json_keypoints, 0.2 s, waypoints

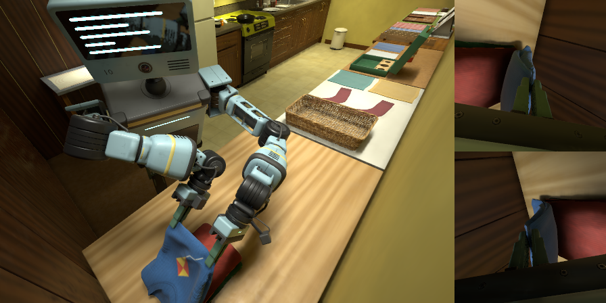R 495 -99 182, 25 -73 -63, -20 60 -77, 7. L 644 -49 184, 25 -73 -64, 21 -60 77, 6. Base. Camera 869 -94 766, -67 32 -67, 46 89 -4
{"right": {"points": [464.8, -11.1, 257.7, 497.5, -107.1, 192.3, 492.0, -90.8, 171.2]}, "left": {"points": [615.0, 39.0, 260.0, 647.1, -56.8, 194.0, 641.7, -40.9, 173.6]}, "base": [0.0, 0.0, 0.000]}

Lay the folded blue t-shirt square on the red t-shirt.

{"right": {"points": [460.2, 2.8, 242.5, 492.8, -92.3, 175.7, 487.6, -76.6, 155.8]}, "left": {"points": [610.8, 53.9, 243.2, 642.7, -41.6, 176.7, 637.4, -26.3, 157.0]}, "base": [-0.1, -0.2, 0.001]}
